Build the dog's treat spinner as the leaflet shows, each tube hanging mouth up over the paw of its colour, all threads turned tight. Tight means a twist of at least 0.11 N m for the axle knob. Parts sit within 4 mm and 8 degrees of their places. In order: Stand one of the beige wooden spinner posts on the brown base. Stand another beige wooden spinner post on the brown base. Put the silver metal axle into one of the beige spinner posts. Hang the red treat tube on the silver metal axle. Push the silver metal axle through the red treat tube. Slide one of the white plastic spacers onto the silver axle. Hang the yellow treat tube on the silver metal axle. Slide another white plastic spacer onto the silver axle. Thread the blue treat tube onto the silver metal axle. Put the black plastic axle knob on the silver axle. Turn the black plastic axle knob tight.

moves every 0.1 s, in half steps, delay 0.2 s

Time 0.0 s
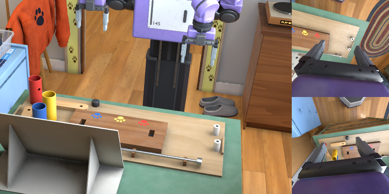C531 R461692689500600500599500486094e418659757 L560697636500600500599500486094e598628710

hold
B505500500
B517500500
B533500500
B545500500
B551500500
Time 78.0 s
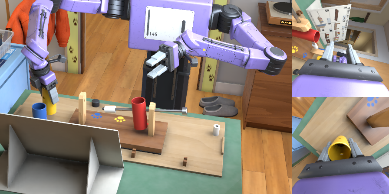C531 R428740633518597518572500430052e418670705 L517697618435519427484402489042e636702660

R548378485497530503500
R570372476499546504500e524442501
R591378468500560503500 L503500500
R611402462499572501500
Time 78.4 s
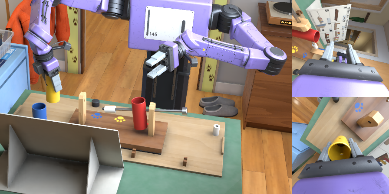C531 R436721630519597514559500419052e420661706 L517697618435519427484402489042e636702660

R622426456499580499500
R628456456498584496500e542454482
R624482458500580494500e539466479
R601506464500566494500
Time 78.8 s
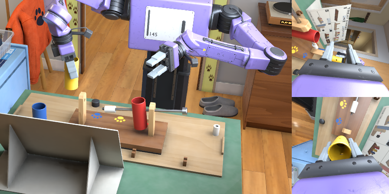C531 R456706623523597504516500401052e428651703 L517697618435519427484402489042e636702660

R573520473498548496500
R539518485498528496500
R517510494
hold
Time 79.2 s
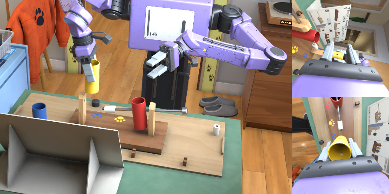C531 R471708618525597496483500401052e433647700 L518697618435519427484402489042e636702660

hold
hold
R500522500
R500544500
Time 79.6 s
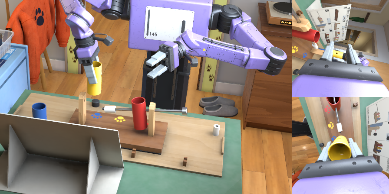C531 R471708617526597495482500402052e433648700 L517697618435519427484402489042e636702660

R499570501
R499582499e488528489
R499588499e487534485
R500590500e490534485
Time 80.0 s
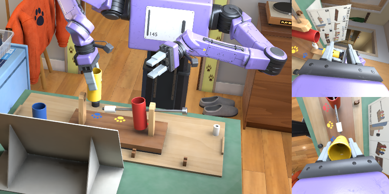C531 R471719617526597495482500402052e432650699 L517697618435519427484402489042e636702660

R501588501e493532485
R501586501e495530485
R501574501e497526486
R499560501e498522487
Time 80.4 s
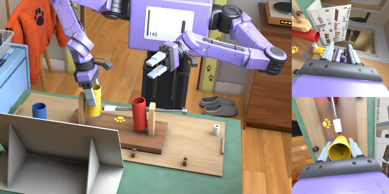C531 R471735617526597495482500402052e431656696 L517697618435519427484402489042e636702660

R499536501
hold
hold
hold
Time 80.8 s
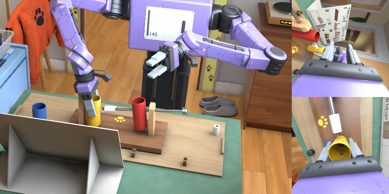C531 R471743617526597495482500402052e431659694 L517697618435519427484402489042e636702660

hold
R500500500
R504498498
R510498498
R517496497499498499500
R520496497500498497500
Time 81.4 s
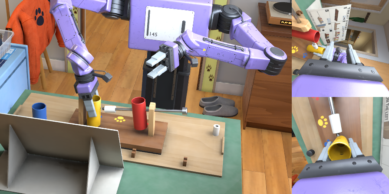C531 R472743617526597495482500402052e431659694 L517697618435519427484402489042e636702660

R524496495498500493500
R531496494498500487500
R539496493497500483500
R545496493497500480500
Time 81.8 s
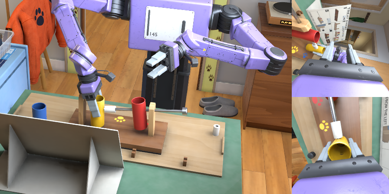C531 R476742616529595494483500402052e432659693 L517697618435519427484402489042e636702660

R547496492495500485500
R545496493498500490500e507510487
R542494493e512502487
R539494493e517498485
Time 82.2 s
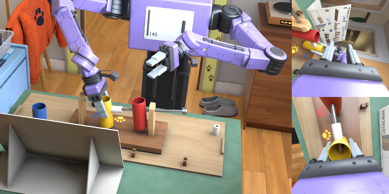C531 R484741615538592493483499402052e432661691 L517697618435519427484402489042e636702660

R531494494e514498488
R518498498
hold
R501500501
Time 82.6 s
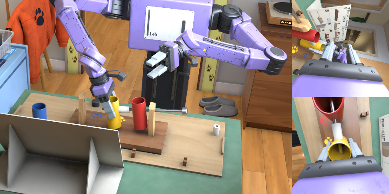C531 R490741614538592493483500402052e434661689 L518697618435519427484402489042e636702660

hold
hold
R513498498
R523496497
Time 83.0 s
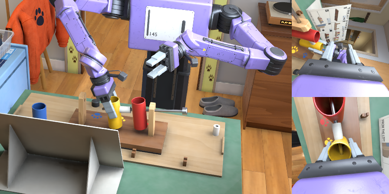C531 R490741614539592493483500402052e434661689 L517697618435519427484402489042e636702660

R521496495
R511498497500500500522
hold
hold
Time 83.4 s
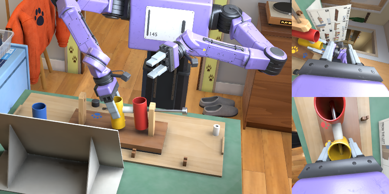C531 R493740613539592493483500402072e436661688 L518697618435519427484402489042e636702660

hold
hold
hold
R496474502 L520486497
R492446503 L544470492
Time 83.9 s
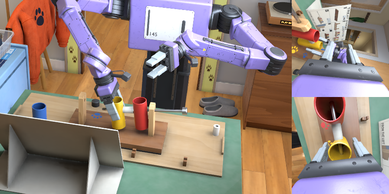C531 R493740613539592493483500402074e436661688 L517697618435519427484402489042e636702660

R486416503 L582456487
R492402506500502500500e492466528 L611450482
R521398507494506494500e495464528 L632450477
R560404507491512489500e501464525 L640452476
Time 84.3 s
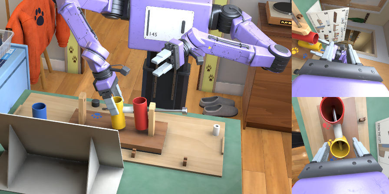C531 R491731614539592493482500402074e435656691 L526692616435519427484402489042e647698667

R602420512487518479500e509464520 L641454474
R632436513484522473472e514466514 L642458473
R652456515481526468500 L641460474
R660474518481526465500e548452502 L634464476
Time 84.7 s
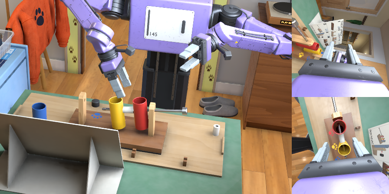C531 R503715615545588484474496403069e437649695 L551684612435519427484402489042e664690686

R662494519482526464500e578438497 L610470481
R657510518482526464500e597438491 L580478485
R653526516482524464500e608454479 L545486491
R649540515482524464500
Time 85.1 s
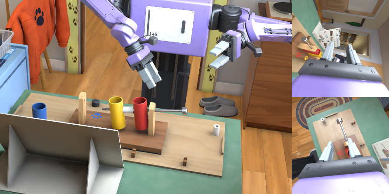C531 R531710618558575467458492409046e449639695 L573678608435519427484402489042e671686702

R640558512484522465500
R633572514485520466500
R623590516487516468500
R611602515487514471500
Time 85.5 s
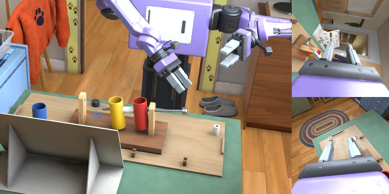C531 R557718620566558452445494417046e469638687 L577677607435519427484402489042e672685704

R594616512490512476500e598600433
R575620511491510480500e579614440
R553606509494506486500e544610451
R531582508496504490500e520594464
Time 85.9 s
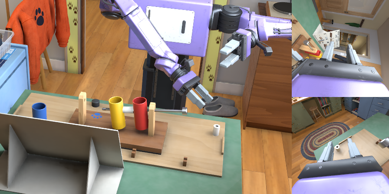C531 R576736622570543443437498422046e486654675 L577677607435519427484402489042e672685704

R513548504
R504524504 L499500501
R501506501
hold
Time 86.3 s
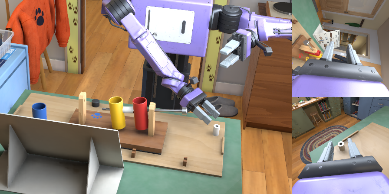C531 R582749623571538440435500424046e489666671 L577677607435519427484402489042e672686704

hold
R510520490e501526493
R521538481e503556486
R526550475e508570486
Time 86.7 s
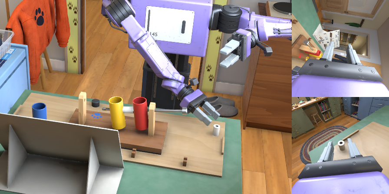C531 R582749623571538440435500424046e489667671 L577677607435519427484402489042e672686704

R525546477e508568489
R517532485e504550493
hold
hold
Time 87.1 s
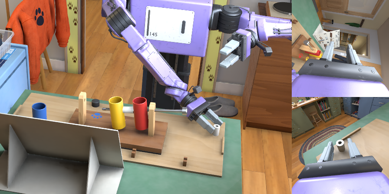C531 R586757619571538440435500424046e490678668 L577677607435519427484402489042e672686704

hold
hold
R500500500500500500467
hold
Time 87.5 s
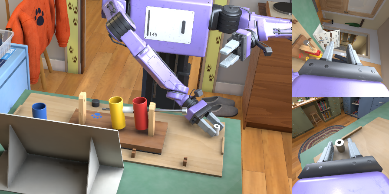C531 R587758619571538440435500424046e490679668 L577677607435519427484402489042e672686704

hold
hold
R500490500
R500472500
